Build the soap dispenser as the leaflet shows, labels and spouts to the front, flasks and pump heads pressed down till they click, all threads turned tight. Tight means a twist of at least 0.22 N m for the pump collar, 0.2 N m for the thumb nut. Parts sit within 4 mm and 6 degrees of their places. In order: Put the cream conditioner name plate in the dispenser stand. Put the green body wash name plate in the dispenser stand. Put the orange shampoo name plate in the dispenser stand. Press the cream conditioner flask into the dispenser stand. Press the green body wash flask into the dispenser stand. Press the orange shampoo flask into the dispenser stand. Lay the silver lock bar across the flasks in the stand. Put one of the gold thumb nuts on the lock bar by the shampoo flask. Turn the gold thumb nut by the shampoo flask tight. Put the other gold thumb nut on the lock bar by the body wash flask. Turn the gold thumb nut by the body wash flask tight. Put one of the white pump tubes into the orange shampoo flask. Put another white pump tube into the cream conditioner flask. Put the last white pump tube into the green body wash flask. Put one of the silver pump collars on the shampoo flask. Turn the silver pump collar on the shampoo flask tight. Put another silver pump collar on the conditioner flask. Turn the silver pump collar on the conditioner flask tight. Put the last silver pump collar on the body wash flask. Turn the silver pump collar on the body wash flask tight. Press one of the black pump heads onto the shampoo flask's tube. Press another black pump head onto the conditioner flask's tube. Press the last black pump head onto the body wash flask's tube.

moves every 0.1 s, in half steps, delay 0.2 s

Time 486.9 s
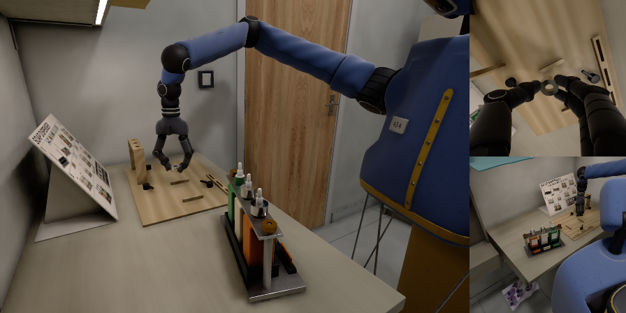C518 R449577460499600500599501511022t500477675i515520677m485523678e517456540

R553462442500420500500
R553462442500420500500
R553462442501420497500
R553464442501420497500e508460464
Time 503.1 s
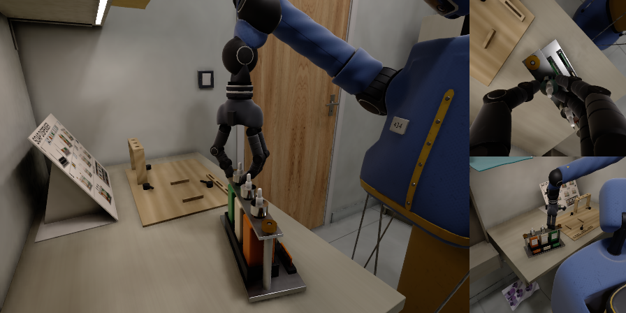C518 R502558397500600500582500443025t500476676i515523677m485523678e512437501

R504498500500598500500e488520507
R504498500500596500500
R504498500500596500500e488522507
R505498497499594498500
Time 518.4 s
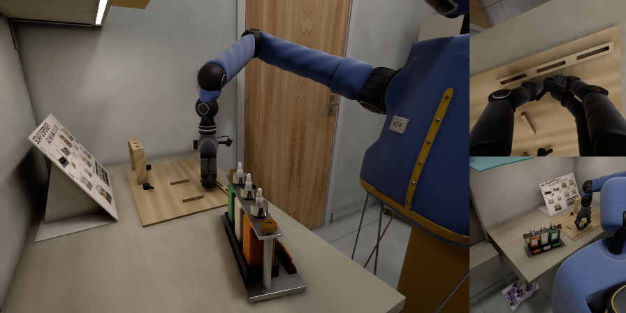C518 R476593463500600500510500401016t500480677i515521678m485516678e520467554

Rt500523489i500483493m500485493
Rt500518492i500484494m500488495
hold
R504494498
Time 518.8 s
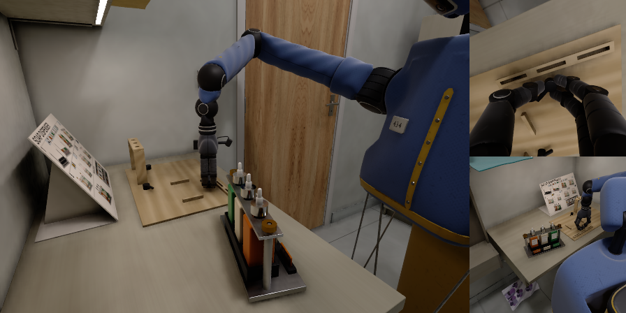C518 R476593463500600500510500401011t500484675i515520678m485515677e520467554

R503482496500498500500
R503468494500494500500
R508450482500480500500
R514438467500462500500
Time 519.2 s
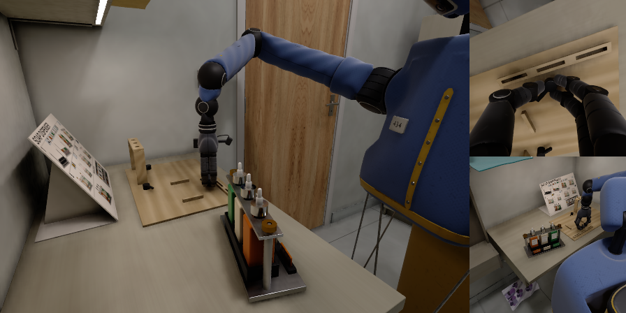C518 R476590462500600500512500401011t500484675i515520678m485515677e521466554

R517430450503442501500t500518492i500483493m500487495e501450468
R522430439502428499500t500520490i500480492m500485494e498444454
R524432430502422499500t500523489i500478491m500483493e496448450
R526436430500420500500t500524488m500482492e497452452
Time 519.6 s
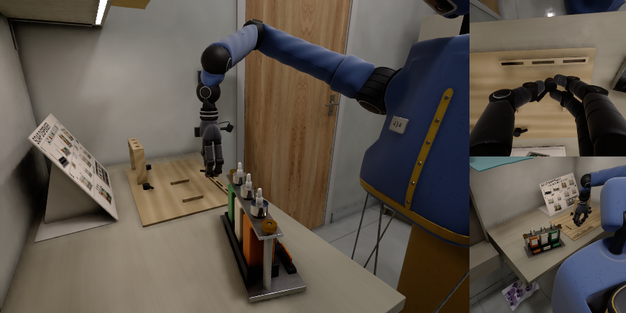C518 R479576453500600500550500413011t500484675i515520678m485514677e521456548

R526442430500420500500i500478491e496454450
R526444430500420500500m500483493e497456447
R528448429499420498500e499460446
R527450427500420500500e500460445
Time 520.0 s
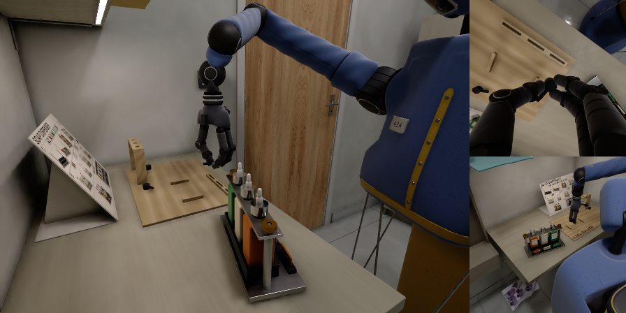C518 R484564438500600500591500458010t500484675i515520678m485514677e521444536

R526452425500418500500e500460441
R527454424500418500500e503460442
R529456423500418500500e503462442
R529458423500418500500e505464441
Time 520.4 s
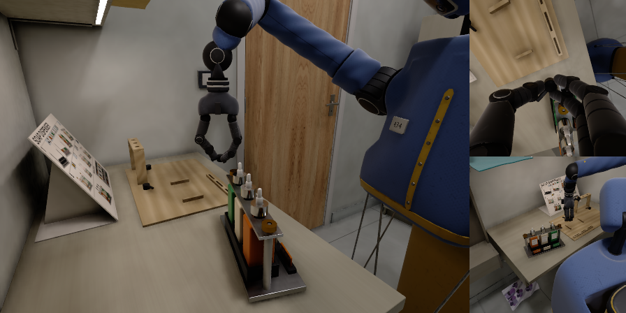C518 R489554422500600500598500518010t500484675i515520678m485514677e521434522

R527460424500420500500e506464440
R529462423498420501500e508466439
R529464423500418500500e510466438
R530466420500418500500e511468435
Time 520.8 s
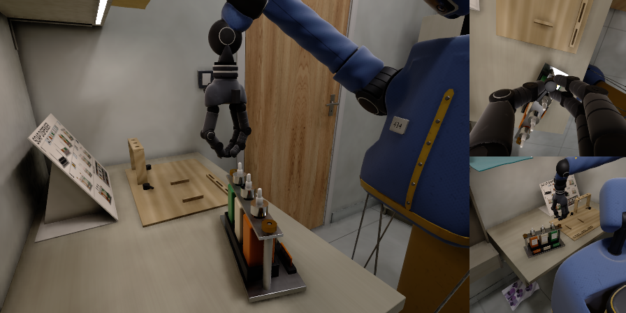C518 R495545405500600500570500571010t500484675i515520678m485514677e523425507

R530468420500418500500e513470434
R530472420500418500500e514472433
R532476419498418501500e516474432
R534480419500418500500e517474430
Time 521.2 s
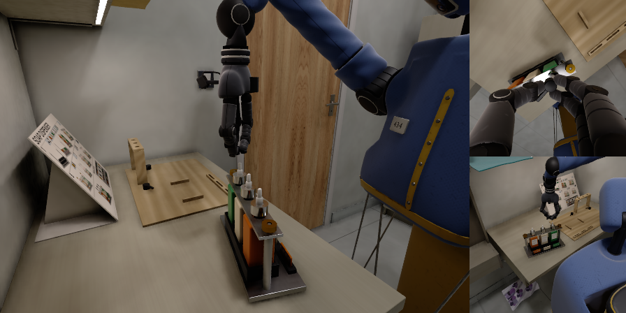C518 R501539388500600501515499599010t500484675i515520678m485514677e527417491

R532484419500418500500e518478427
R533490417500418500500e518482427
R531504422500424500500i500477491e514490429
R529516430499432498500e508496434
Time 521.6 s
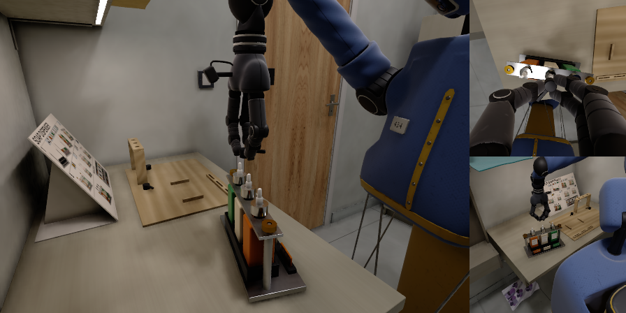C518 R508536371500600501455499589010t500484675i515520678m485514677e531411474

R522524452497450499500
R513528473498472501500
R506526490498488501500
R504522495
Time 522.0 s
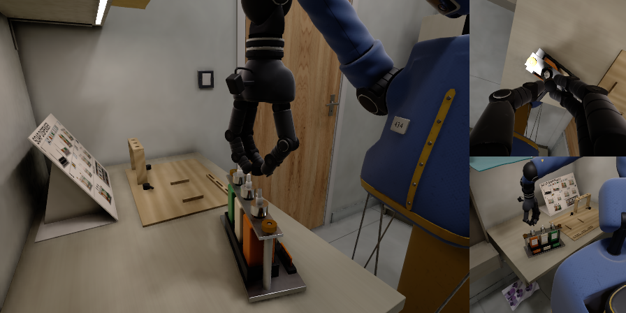C518 R512541360500600501425500566010t500484675i515520678m485514677e533411463

hold
R504502498
hold
hold
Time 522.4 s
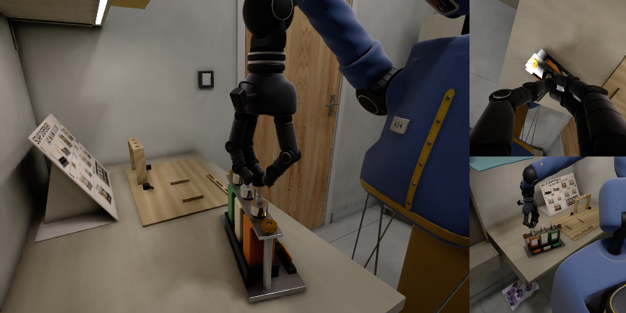C518 R512544359500600500424500565010t500484675i515520678m485514677e531413462

hold
hold
hold
R502500499
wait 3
R504500500501500502500t500523489i500477490
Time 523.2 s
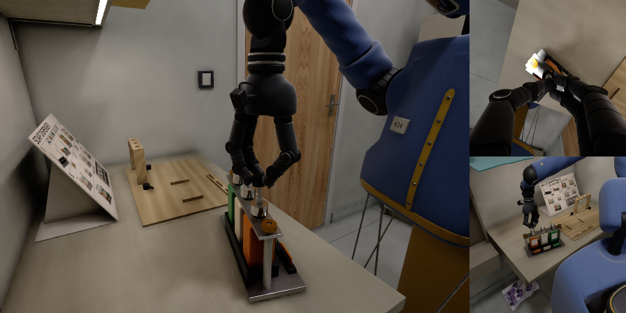C518 R512544359500600500424500565010t500484675i515520678m485514677e531413462

R508504498505500504500
R508506498506500508500
R505508497
R504510498
R503510501
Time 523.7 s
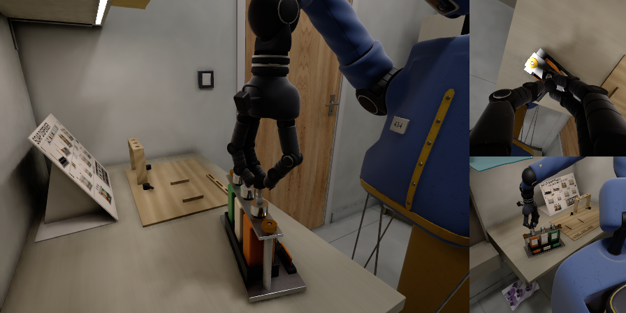C518 R513546359496600503424495565010t500484675i515520677m485514677e533412459

R502508499
R504506498
R504504498
R504502498
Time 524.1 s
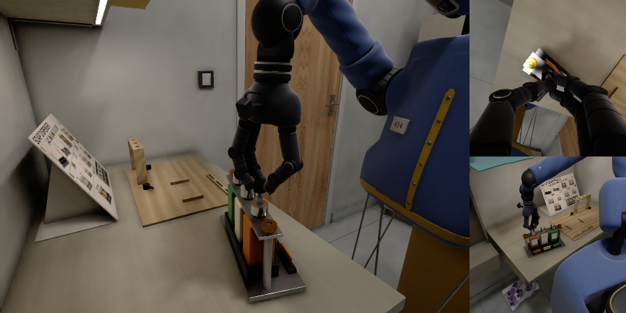C518 R513548360496600503424495565010t500484675i515520677m485514677e531413458

hold
hold
R502498499
hold
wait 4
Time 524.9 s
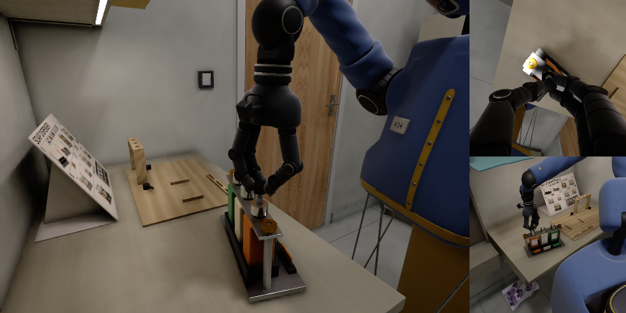C518 R513548360496600503424495565010t500484675i515520677m485514677e531413458

R503504496
R503508496
R504514498
R502518499
R502518499t500524487i500480492m500483492
hold
R504508498
